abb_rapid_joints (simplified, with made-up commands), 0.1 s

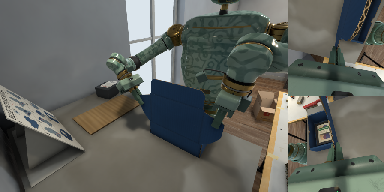R joints 54 41 -39 93 123 -98 -20, 515 -160 157, 4 69 -72, 100 -7 -1, 2. L joints 91 34 -79 89 127 -110 0, 523 143 186, -1 -16 -99, -100 1 1, 2. Torso joints 348. Base. Camera 915 194 474, -67 -57 -48, -62 78 -5
T_ROB_R: MoveAbsJ [54.2,40.7,-38.8,93.2,122.7,-98.1,-19.6], v10, fine, tool0;
T_ROB_R: g_MoveTo 2.1;
T_ROB_L: MoveAbsJ [90.7,33.9,-79.0,88.9,126.8,-110.3,-0.2], v10, fine, tool0;
T_ROB_L: g_MoveTo 1.8;
Set_torso [348.1];
Set_base [0.0,0.0,0.0];

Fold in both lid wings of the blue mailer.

T_ROB_R: MoveAbsJ [49.3,42.8,-36.1,101.1,114.2,-91.7,-12.0], v400, fine, tool0;
T_ROB_R: g_MoveTo 0.0;
T_ROB_L: MoveAbsJ [90.9,35.6,-80.0,92.5,123.9,-106.8,8.5], v150, fine, tool0;
T_ROB_L: g_MoveTo 0.3;
Set_base [-0.1,-0.1,0.0];
